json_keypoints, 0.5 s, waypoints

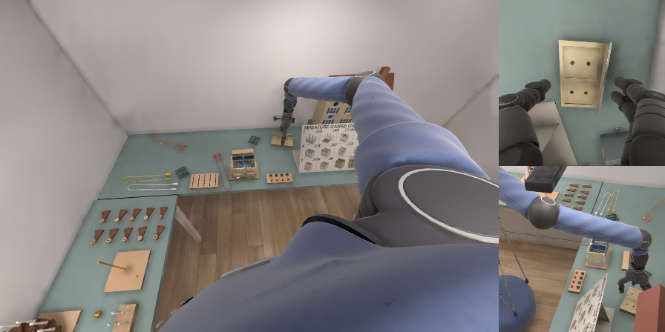R 818 -704 71, 1 0 -100, 78 -63 1, 110, tips 0 -67 176, 15 65 178, -15 66 178. Base. Camera 123 -47 935, 53 -29 -80, -49 -87 0
{"arm": {"points": [817.3, -703.7, 190.9, 767.3, -663.5, 70.5, 868.6, -745.0, 71.4], "thumb": [0.0, -67.2, 176.4], "index": [15.2, 65.1, 178.1], "middle": [-15.2, 65.5, 178.0]}, "base": [0.0, 0.0, 0.000]}

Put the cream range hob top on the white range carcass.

{"arm": {"points": [820.6, -704.5, 158.7, 769.4, -663.5, 39.0, 870.6, -745.0, 38.4], "thumb": [0.0, -66.9, 176.5], "index": [15.2, 65.5, 178.1], "middle": [-15.2, 66.0, 177.8]}}
